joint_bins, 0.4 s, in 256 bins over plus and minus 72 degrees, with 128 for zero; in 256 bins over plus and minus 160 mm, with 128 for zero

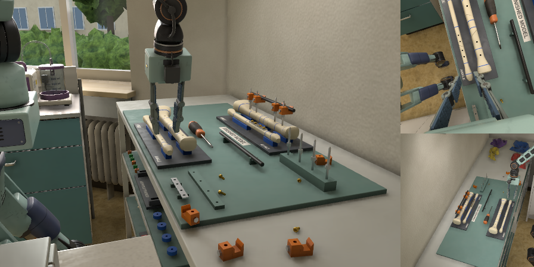R joints 63 29 49 122 -11 42 -97, 400 -77 118, 1 25 -97, 100 -4 0, 37. Torso joints 349. Base. Camera 190 -914 357, 32 90 -29, 94 -34 0

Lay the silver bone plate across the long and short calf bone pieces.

127 129 111 123 108 125 127 69 128 128 128 128
